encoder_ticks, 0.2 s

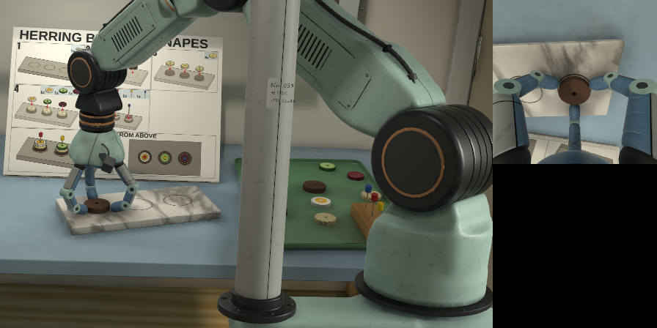R joints -44 52 72 -7 50 -29, 428 433 17, 0 0 -100, 23 97 0, 48, tips 0 -34 134, 27 15 133, -27 15 133. Torso joints 270. Base. Camera -916 326 604, 93 -11 -34, -9 -99 7
1552,2642,2863,1965,2622,1720,48,0,-34,134,27,15,133,-27,15,133,270,0,0,2048

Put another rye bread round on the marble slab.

1552,2642,2862,1965,2622,1720,53,0,-34,134,29,18,135,-30,18,135,270,0,0,2048
